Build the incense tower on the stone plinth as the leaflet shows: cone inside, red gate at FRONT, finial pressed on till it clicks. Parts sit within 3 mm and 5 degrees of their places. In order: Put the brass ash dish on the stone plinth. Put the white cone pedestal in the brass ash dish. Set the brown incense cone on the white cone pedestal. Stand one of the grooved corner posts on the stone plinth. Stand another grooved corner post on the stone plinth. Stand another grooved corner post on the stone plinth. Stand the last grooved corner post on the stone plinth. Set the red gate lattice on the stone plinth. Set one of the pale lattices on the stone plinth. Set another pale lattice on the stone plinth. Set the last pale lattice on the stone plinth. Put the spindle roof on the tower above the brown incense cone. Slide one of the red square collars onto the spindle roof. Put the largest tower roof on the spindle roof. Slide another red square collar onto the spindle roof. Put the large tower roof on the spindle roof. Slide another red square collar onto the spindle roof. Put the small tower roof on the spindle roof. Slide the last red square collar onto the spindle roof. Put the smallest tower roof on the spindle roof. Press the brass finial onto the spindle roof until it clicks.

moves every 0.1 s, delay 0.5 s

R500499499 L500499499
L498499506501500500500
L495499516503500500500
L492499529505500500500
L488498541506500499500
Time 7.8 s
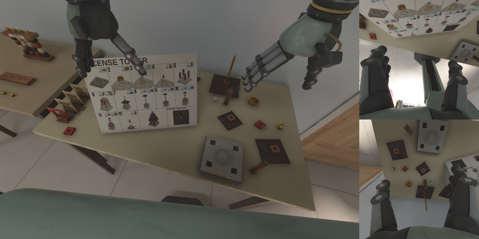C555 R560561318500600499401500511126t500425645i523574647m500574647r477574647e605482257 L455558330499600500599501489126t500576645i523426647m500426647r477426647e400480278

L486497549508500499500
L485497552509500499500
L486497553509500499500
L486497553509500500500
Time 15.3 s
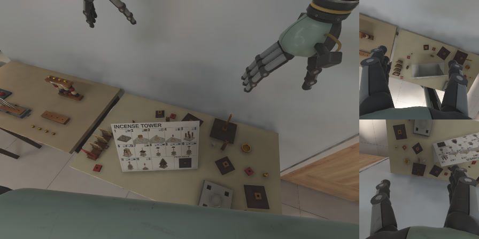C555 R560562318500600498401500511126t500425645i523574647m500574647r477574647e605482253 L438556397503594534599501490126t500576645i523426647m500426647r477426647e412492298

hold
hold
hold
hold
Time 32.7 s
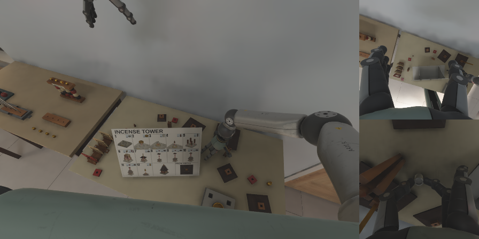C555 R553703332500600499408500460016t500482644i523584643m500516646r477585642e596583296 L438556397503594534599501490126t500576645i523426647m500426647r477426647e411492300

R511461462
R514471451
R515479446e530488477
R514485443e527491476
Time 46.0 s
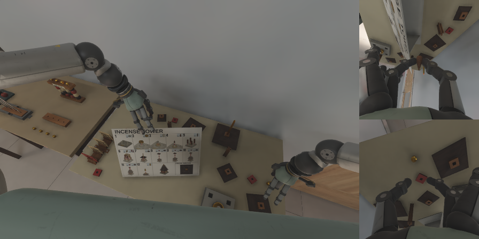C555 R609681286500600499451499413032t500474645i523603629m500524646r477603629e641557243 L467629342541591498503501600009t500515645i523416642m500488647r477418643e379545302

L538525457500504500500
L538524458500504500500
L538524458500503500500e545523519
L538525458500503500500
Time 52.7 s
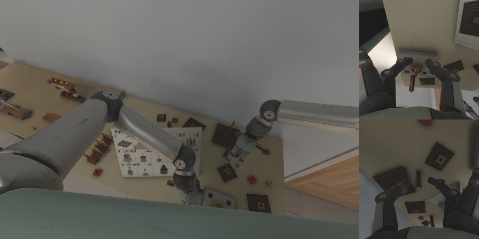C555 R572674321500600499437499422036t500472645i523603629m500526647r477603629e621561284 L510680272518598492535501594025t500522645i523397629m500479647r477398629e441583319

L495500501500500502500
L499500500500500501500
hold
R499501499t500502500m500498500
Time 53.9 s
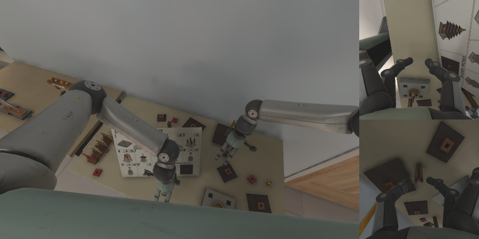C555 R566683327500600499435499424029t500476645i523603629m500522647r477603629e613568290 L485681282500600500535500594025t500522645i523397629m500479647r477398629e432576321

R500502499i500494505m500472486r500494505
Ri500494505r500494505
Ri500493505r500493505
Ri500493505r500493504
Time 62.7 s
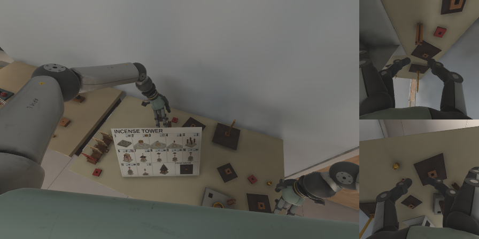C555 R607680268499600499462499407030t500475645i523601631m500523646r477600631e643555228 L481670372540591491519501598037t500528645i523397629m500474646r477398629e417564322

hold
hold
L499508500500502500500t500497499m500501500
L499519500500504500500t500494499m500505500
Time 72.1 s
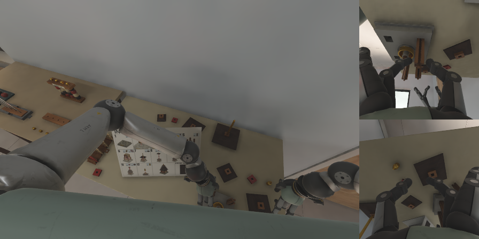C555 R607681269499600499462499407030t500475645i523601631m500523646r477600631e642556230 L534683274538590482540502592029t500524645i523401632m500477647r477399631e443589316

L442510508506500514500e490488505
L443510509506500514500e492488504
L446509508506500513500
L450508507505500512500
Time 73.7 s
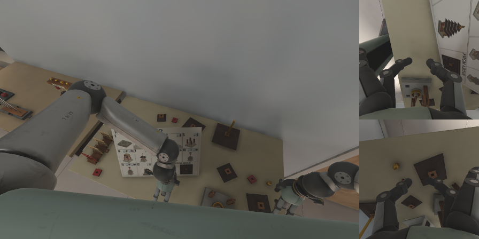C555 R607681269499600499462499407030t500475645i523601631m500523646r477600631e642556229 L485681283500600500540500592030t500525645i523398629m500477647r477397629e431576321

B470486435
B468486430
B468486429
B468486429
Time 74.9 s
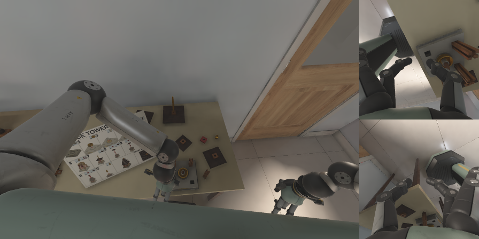C555 R606682269499600499462499407030t500475645i523601631m500523646r477600631e642556230 L484681283500600500540500592030t500525645i523398629m500477647r477397629e430576322

hold
hold
hold
hold
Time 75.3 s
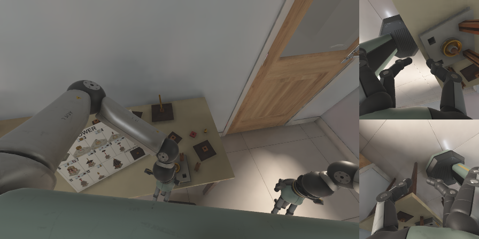C555 R606682270499600499462499407030t500475645i523601631m500523646r477600631e642556231 L484681283500600500540500592030t500525645i523398629m500477647r477397629e430576323

hold
hold
hold
L493489498500499499500t500502500m500497500
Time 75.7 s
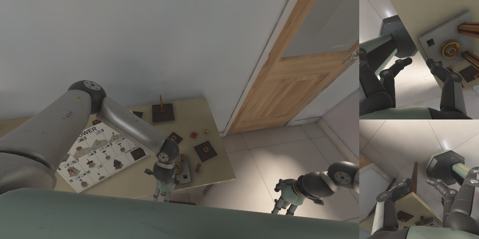C555 R607681269499600499462499407030t500475645i523601631m500523646r477600631e643556229 L485681282500600500540500592030t500525645i523398629m500477647r477397629e431576321

L483481497500497499500t500503500m500496500
L464485495500494498500
L446495493500492496500
L440499493500491495500
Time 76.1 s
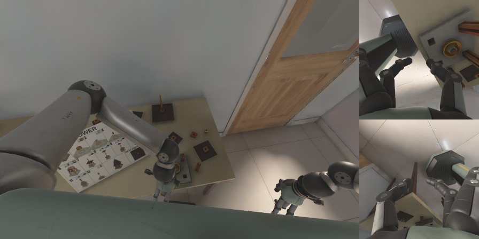C555 R607681269499600499462499407030t500475645i523601631m500523646r477600631e642556230 L485681283500600500540500592030t500525645i523398629m500477647r477397629e431576322

L439500493499490496500e414486460
L443501493499491496500e421482450
L444501493500491496500e423478438
L444500493500491496500e431476427
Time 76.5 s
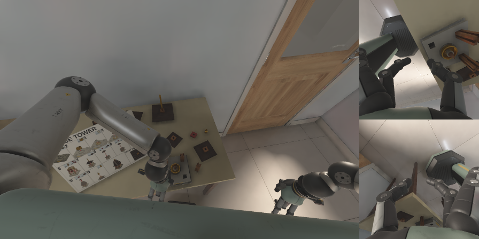C555 R606682269499600499462499407030t500475645i523601631m500523646r477600631e642556229 L477676282502600500536499593035t500527645i523398629m500474647r477397629e420573321

L445500493500491496500
L444500493500491496500
L442500493499490496500
L439501493499490496500
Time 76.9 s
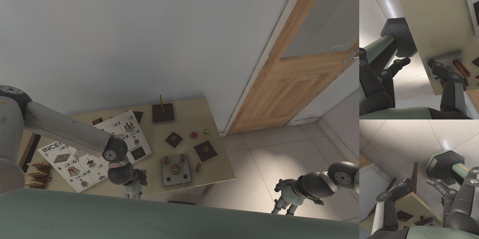C555 R607681269499600499462499407030t500475645i523601631m500523646r477600631e643556229 L452676279508600500522498598037t500528645i523398629m500473647r477397629e385567305

Re501500501 L438501493500490496500e490479431
L437501492500490496500e496477449
L432500492500489497500
L435499493500489496500
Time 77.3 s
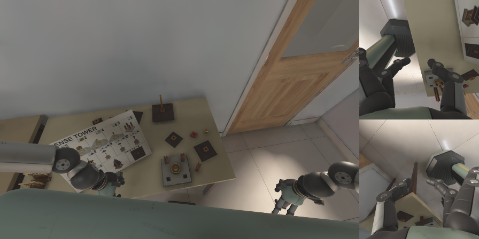C555 R607681269499600499462499407030t500475645i523601631m500523646r477600631e643556230 L428676277514599501508498600037t500528645i523398629m500473647r477397629e358557270

L437499492500490496500
L436498492501490496500e503492479
L438497492501489496500e502495484
L438496493501489496500e501498491
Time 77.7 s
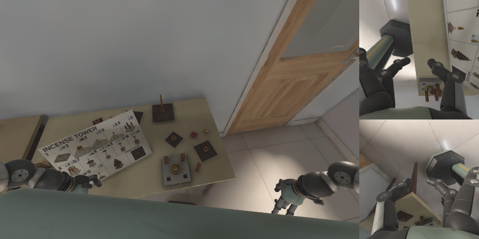C555 R607681269499600499462499407030t500475645i523601631m500523646r477600631e643556230 L402677274520598502493500600037t500528645i523398629m500473647r477397629e352549240

L438496499502489496500e500504501
L440496509502489496500
L448496525502489496500
L453497539502488496500
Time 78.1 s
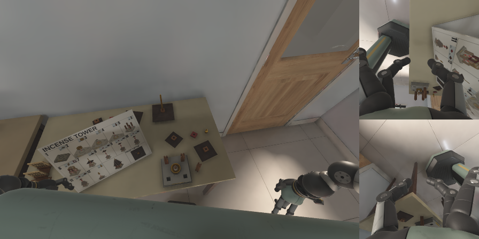C555 R607681269499600499462499407030t500475645i523601631m500523646r477600631e643556230 L374676272525597505477501597037t500528645i523398629m500473647r477397629e353543227

L461497548502489497500
L468497552502489497500
L483497552502490497500
L496500545502491498500
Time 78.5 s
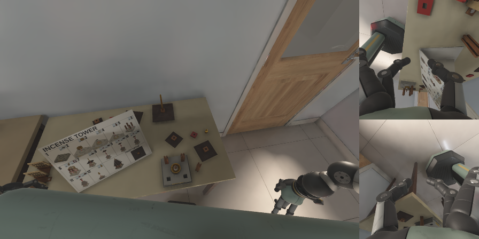C555 R607681269499600499462499407030t500475645i523601631m500523646r477600631e643556230 L347675273530595512461501592037t500528645i523398629m500473647r477397629e353544228

R501500498 L501510525
L501517507501498500500
L501512499
hold
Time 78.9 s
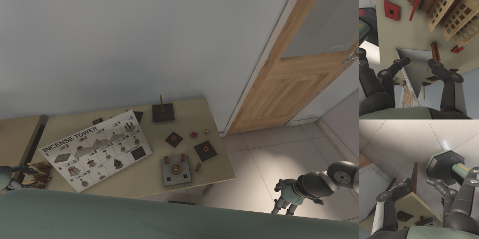C555 R607681269499600499462499407030t500475645i523601631m500523646r477600631e643556230 L330674293533592520446501584037t500528645i523398629m500473647r477397629e353551245

hold
hold
hold
hold
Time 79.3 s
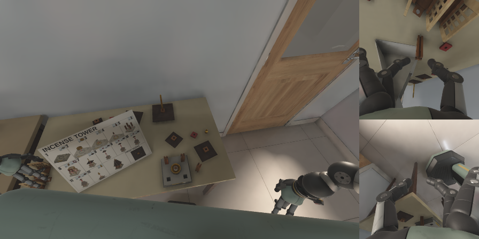C555 R607682269499600499462499407030t500475645i523601631m500523646r477600631e643556230 L328678305533591525439501579037t500528645i523398629m500473647r477397629e354556256

L501499499
L502499498
hold
hold
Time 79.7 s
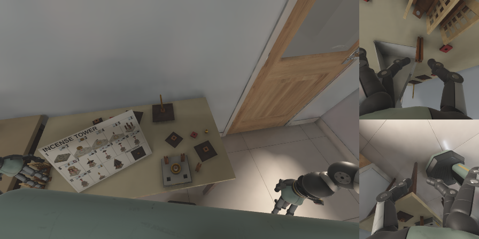C555 R607682269499600499462499407030t500475645i523601631m500523646r477600631e643556230 L328679305533591525438501579037t500528645i523398629m500473647r477397629e354556256

L501500500500501500500m500501500
L503508504500506500500t500496500m500504500
L507518507500511500500t500493500m500508500
L510525508500509500500t500489500m500511500
L511527508500505500500t500488500m500512500
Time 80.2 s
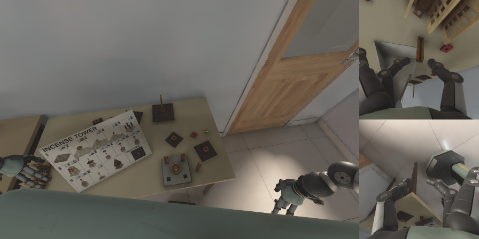C555 R607681269499600499462499407030t500475645i523601631m500523646r477600631e643556230 L329679305533591525438501579037t500528645i523398629m500473647r477397629e354556256

L510523505t500497499m500505498
L508517503t500491497i500501502m500514495r500503502
L504510501500500501500t500485493i500503503m500525488r500506505
Lt500479491i500506505m500530485r500506505
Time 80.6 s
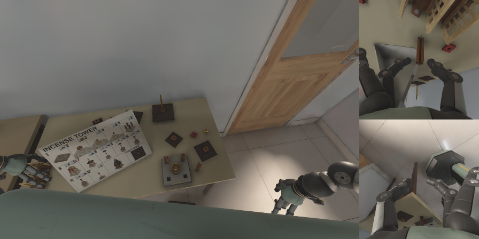C555 R607681269499600499462499407030t500475645i523601631m500523646r477600631e643556230 L330683307535591522445501584032t500526645i523398629m500476647r477397629e356560262

Li500506505m500528486r500506505
Li500506505r500506505
Lt500480491i500506505r500507505
Li500507505r500507505
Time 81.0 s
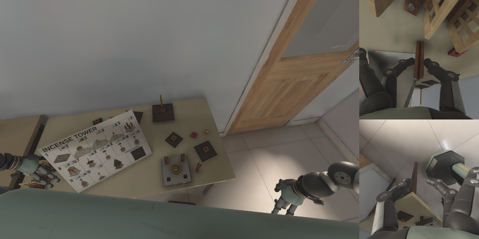C555 R607681269499600499462499407030t500475645i523601631m500523646r477600631e643556229 L334693310536591520449501586017t500519645i523398629m500485646r477398630e360570267

Li500507504r500507504
Li500507504r500507504
L501498500i500507504
L500488499i500507504r500506503e495486493
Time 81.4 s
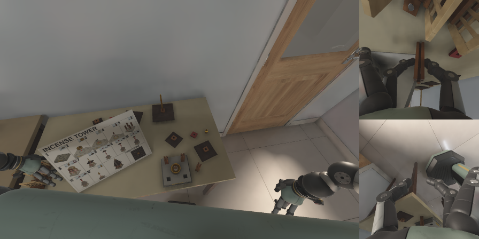C555 R607682269499600499462499407030t500475645i523601631m500523646r477600631e643556230 L334694310536591520449501586014t500517644i523403634m500486645r477405635e360571267

L499476495i500507504r500505503e490474484
L498468477500501500500i500506503r500505502
L501469460500503500500
L514477449500504500500
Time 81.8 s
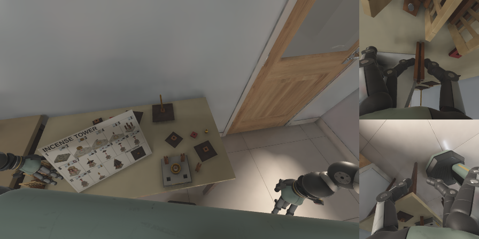C555 R607682269499600499462499407030t500475645i523601631m500523646r477600631e643556230 L334694310536591520449501586014t500517644i523412640m500486645r477413641e360571267

L528487446500504499500i500502501r500502501
L535492447500504499500
L540494452500504500500
L548495465500504500500
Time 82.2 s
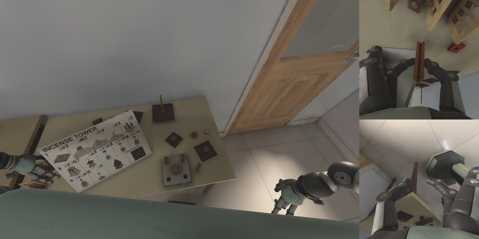C555 R607681269500600499462499407030t500475645i523601631m500523646r477600631e643556229 L334686306536591520450501587014t500517644i523419644m500486646r477419644e356561260

L557496478499505500500
L562498491499505499500
L563499501500504499500
L564499507500503500500
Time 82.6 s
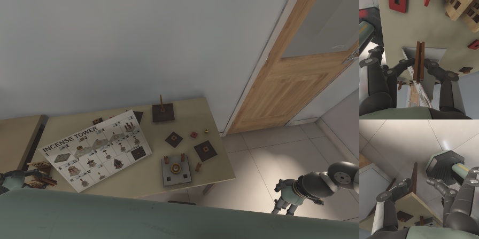C555 R607681269499600499462499407030t500475645i523601631m500523646r477600631e643556230 L343679284537591518455501589014t500517644i523422645m500486646r477422645e352548242

L562499509500503500500
L562500510500504499500
L562500511500504499500
L562500512500504500500
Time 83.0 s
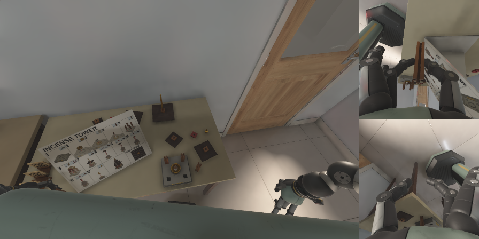C555 R607682269499600499462499407030t500475645i523601631m500523646r477600631e643556230 L366678273538592515461501592014t500517644i523422645m500486646r477422645e353541234

L562500512500504500500
L561499512500504500500
L563499511500504499500
L561500511500503500500
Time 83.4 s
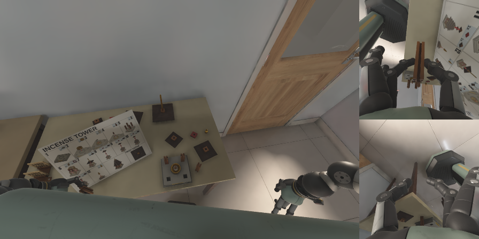C555 R607682269499600499462499407030t500475645i523601631m500523646r477600631e643556230 L394678277538591513466501594014t500517644i523422645m500486646r477423645e352543238

L562500511500503500500e516531550
L562500511500504500500e522531554
L562499512500504500500e529531555
L562500511500504500500e534531553
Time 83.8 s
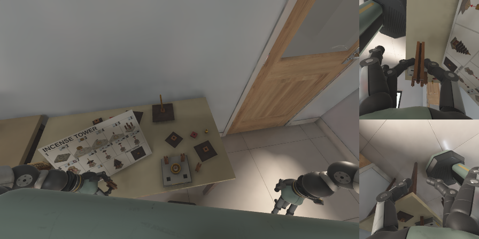C555 R607682269499600499462499407030t500475645i523601631m500523646r477600631e643556230 L421678282539592510472501596014t500517644i523422645m500486646r477423645e353552250

L562500512500504500500e541530553
L555503510500503500500e543525546
L548507508500503499500
L527514504
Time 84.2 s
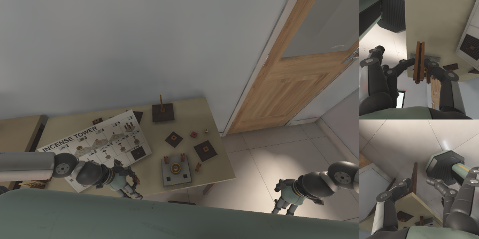C555 R607681269499600499462499407030t500475645i523601631m500523646r477600631e643556230 L448678287540591508477501597014t500517644i523422645m500486646r477423645e360566271

L509516501
L499511499
hold
hold
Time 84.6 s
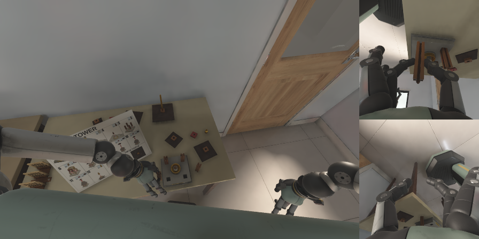C555 R607682269499600499462499407030t500475645i523601631m500523646r477600631e643556229 L474679292540591506483501598014t500517644i523422645m500486646r477423645e376578292

hold
hold
hold
hold
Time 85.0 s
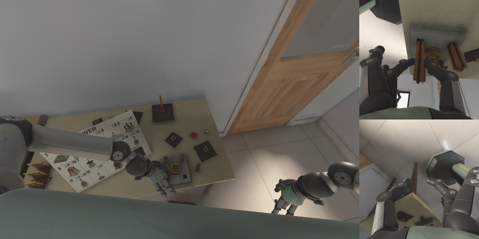C555 R607682269499600499462499407030t500475645i523601631m500523646r477600631e643556229 L482685293540591505484501599014t500517644i523422645m500486646r477423645e384584296

L498500499
hold
hold
hold
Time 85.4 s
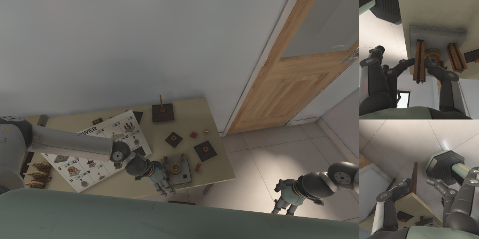C555 R607682269499600499462499407030t500475645i523601631m500523646r477600631e643556229 L482685293541591505484501599014t500517644i523422645m500486646r477423645e384584296

L499500499
L499501499499499499500
L499502499
L498503499
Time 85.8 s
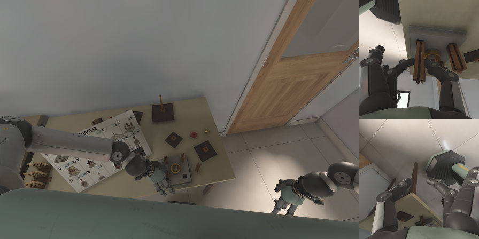C555 R607682269499600499462499407030t500475645i523601631m500523646r477600631e643556230 L481685293541591505484501599014t500517644i523422645m500486646r477423645e384584296

hold
L499502499
L500502500
L499502499
L499501499
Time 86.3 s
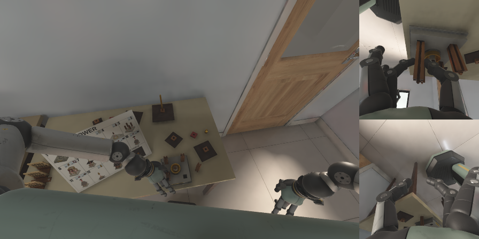C555 R607682269499600499462499407030t500475645i523601631m500523646r477600631e643556230 L481686293541591505483502599014t500517644i523422645m500486646r477423645e383584296

hold
hold
L500504500
L500509500501500501500
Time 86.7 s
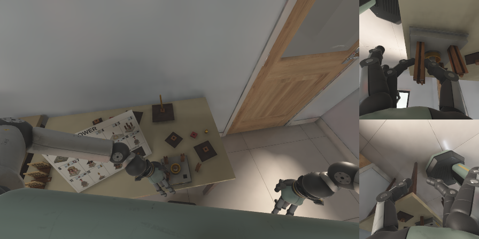C555 R607682269499600499462499407030t500475645i523601631m500523646r477600631e643556230 L481687293541591505483502599014t500517644i523422645m500486646r477423645e383585296

L499510499
L499508499
L499505499
hold
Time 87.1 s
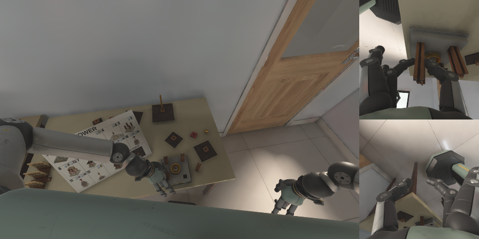C555 R607682269499600499462499407030t500475645i523601631m500523646r477600631e643556230 L481687293541591505483502599014t500517644i523422645m500486646r477423645e383585295

Lt500480490m500527487
hold
Lt500484493m500521491
Lt500495498m500508497
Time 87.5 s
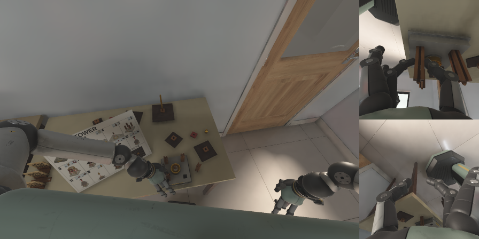C555 R607682269499600499462499407030t500475645i523601631m500523646r477600631e643556230 L481691293540591505483502599014t500517644i523422645m500486646r477423645e385587295

Lt500501500m500501500
Lm500500499
Lt500501500m500500499
Lt500501500m500500499
Lt500503500m500498500
Lt500508500i500492496m500492500r500492496
